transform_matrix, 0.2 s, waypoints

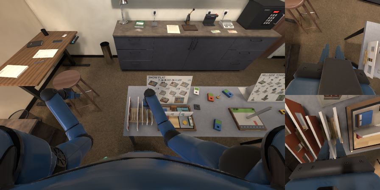R 509 -55 137, 0 -3 -100, -7 -100 3, 24. L 535 500 302, 54 0 -84, -1 -100 0, 24. Base. Head 0 56. Camera 101 0 951, 56 0 -83, 0 -100 0
right matrix: 0.997 -0.073 -0.002 0.509 -0.073 -0.997 -0.026 -0.055 0.000 0.026 -1.000 0.137; gripper: 0.024
left matrix: 0.841 -0.006 0.542 0.535 -0.006 -1.000 -0.001 0.500 0.542 -0.002 -0.841 0.302; gripper: 0.024
base: 0.000 0.000 0.000
head: -0.001 0.977

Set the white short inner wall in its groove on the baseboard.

right matrix: 1.000 -0.014 -0.002 0.510 -0.014 -1.000 -0.004 -0.044 -0.002 0.005 -1.000 0.121
left matrix: 0.841 0.002 0.541 0.535 0.003 -1.000 -0.001 0.500 0.541 0.002 -0.841 0.302
